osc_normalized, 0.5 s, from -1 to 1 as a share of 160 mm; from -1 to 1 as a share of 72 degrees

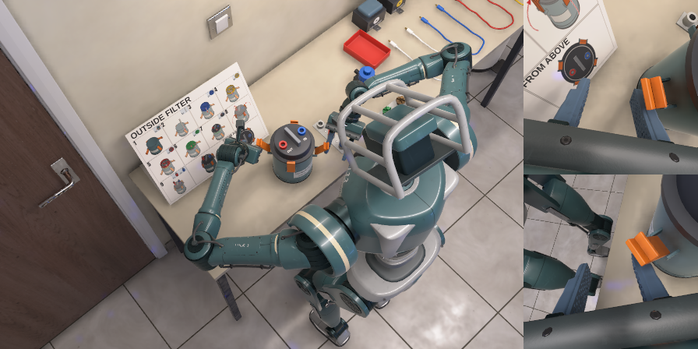R 298 -103 117, -25 59 -77, 92 40 0, 50. L 500 80 107, 27 -56 -78, -91 -42 -1, 50. Base. Camera -219 553 1655, 36 -25 -90, -65 -76 -5

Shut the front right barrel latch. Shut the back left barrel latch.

[0.125, 0.114, 0.135, 0.000, 0.000, 0.000, 0.10, -0.121, -0.122, 0.155, 0.000, 0.000, 0.000, 0.09, 0.000, 0.000, 0.000]
